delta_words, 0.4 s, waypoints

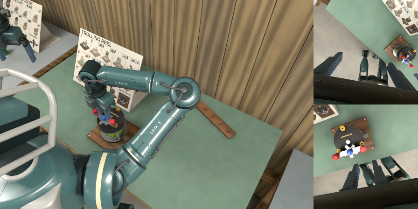R -220 727 571, 1 100 0, 77 0 -64, 32. L -536 575 723, 0 100 -1, 99 0 -11, 110. Base. Camera 990, -2 77 64, 100 3 0

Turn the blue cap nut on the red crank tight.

R right 9 up 18 near 19 tipaway 0 L right 0 B500500500
